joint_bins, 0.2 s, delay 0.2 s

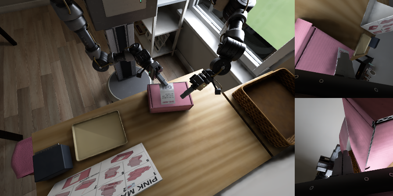R joints 13 -4 -72 104 66 -25 -101, 499 62 111, 97 21 -10, -11 3 -99, 0. L joints 81 37 -95 86 -37 21 -29, 606 105 128, 9 -76 -65, 7 -64 76, 0. Torso joints 734. Base. Camera 796 -209 720, -38 22 -90, 42 91 4

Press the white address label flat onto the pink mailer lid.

127 127 128 128 128 128 128 1 126 122 121 130 137 121 132 0 128 128 128 128
